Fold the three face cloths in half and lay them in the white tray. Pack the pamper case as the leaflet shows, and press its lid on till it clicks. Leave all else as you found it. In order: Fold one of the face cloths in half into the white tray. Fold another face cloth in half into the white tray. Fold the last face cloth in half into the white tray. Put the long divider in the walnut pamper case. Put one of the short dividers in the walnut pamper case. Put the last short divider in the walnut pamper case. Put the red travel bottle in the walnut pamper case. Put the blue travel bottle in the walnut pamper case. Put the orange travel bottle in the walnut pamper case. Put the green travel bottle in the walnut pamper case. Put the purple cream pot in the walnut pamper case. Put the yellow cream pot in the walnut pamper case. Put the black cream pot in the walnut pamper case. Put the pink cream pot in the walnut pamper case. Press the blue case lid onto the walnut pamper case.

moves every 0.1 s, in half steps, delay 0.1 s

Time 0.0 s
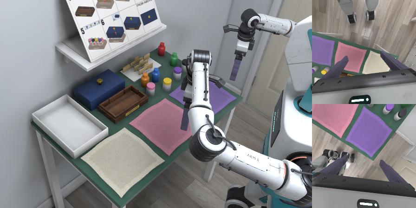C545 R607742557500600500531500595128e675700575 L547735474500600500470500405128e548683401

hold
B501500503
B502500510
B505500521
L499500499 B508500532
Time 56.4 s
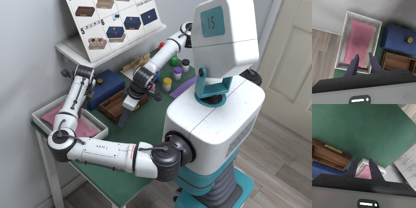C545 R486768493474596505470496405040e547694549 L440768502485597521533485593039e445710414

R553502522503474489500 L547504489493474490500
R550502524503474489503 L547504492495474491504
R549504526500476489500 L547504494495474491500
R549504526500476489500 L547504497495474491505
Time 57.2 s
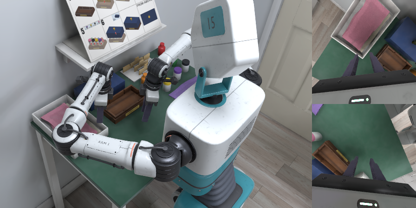C545 R509770506489599500512501401046e566695562 L462770499493599507488492599044e447712423

R536504535502474490500e535496514 L544502497496474493500
R533504535502472493500 L544502497497474494503
R531504536502472496500 L544504497497472497500
R530504538502472496500 L544504500497472497500
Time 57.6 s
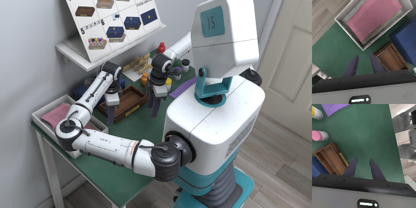C545 R516771513494600499533501405046e575695565 L472771499495600504468495595044e448712427

R526504539502472496500 L544504503499472496500
R523504542502474496500 L544504503499472496500
R521504543502474496500 L544504503499474496500
R521504543503472497500 L544504506497474497500
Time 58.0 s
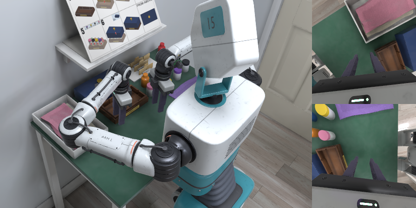C545 R522771523497600499552501414046e584697568 L482771499497600502448497586047e450714431

R520504545503472497500 L544504506497472497500
R515504546500474497500 L542504507499472496500
R513504543500476497500 L538504508500476497500
R509504536500480497500 L532504508499480499500
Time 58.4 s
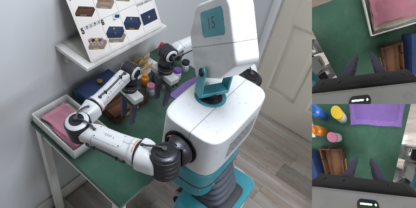C545 R525772532499600499568500427046e592698569 L491772501499600501432499573047e453715437

R506502527501484499500e510492499 L524502505499486499500
R505502517501490499500e504492499 L514502503500490497500
R501500507e503500500
R500500503 L503500500
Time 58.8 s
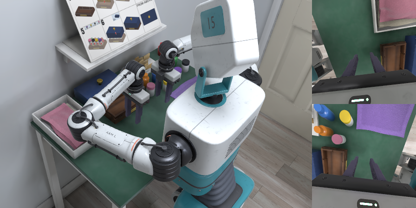C545 R526773536500600499574500432046e594697569 L494773502500600500426500567047e455716439

hold
hold
B500500496
B500500483
B500500465
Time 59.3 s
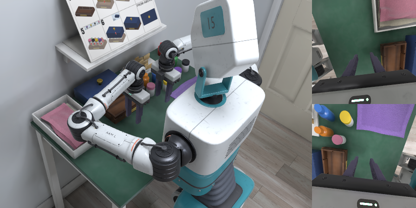C545 R527773537500600500573500432046e594698569 L495773502500600500427500568047e455716439

R503500500 L501500501 B500500451
B500500445
R501500501 L501500501 B500500450
B500500464
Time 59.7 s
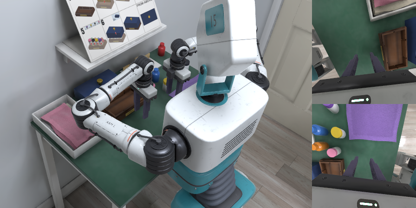C545 R543773542500600500562500421046e617698562 L506773513501600500438500578047e457716459

L499500499 B500500483
B500500496
R496500498 L496500498500500500500 B500500500
B500500498
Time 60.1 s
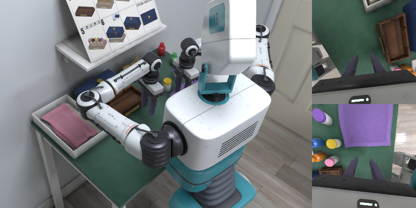C545 R548773543500600500558500418046e621698561 L510773516500600500442500581047e458716463

B500500495
B500500493
B500500492
B500500491
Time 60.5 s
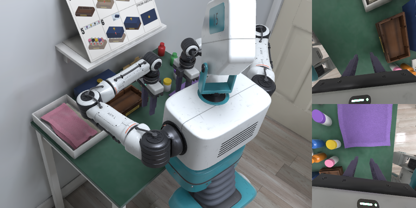C545 R549773544500600500557500418046e623698560 L511773517500600500443500582047e458716465

B500500490
B500500488
B500500487
B500500487
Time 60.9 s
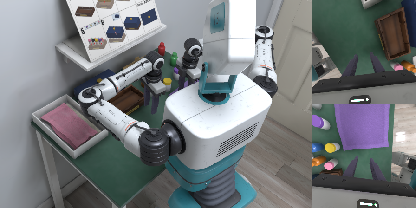C545 R552773544500600500554500416046e626698558 L513773519500600500446500584047e459716467

B500500486
B500500485
B500500484
B500500483
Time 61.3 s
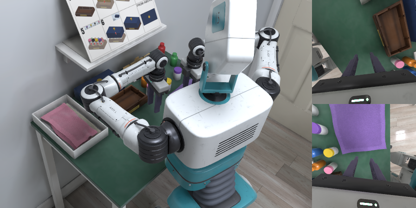C545 R557773545500600500550500414046e631698556 L517773521500600500449500586047e460716472

B500500483
B500500483
B500500483
B500500483
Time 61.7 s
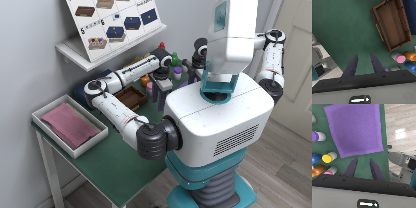C545 R563773545500600500545500411046e639698551 L522773524500600500455500589047e463716479

B500500483
B500500483
B500500483
B500500484
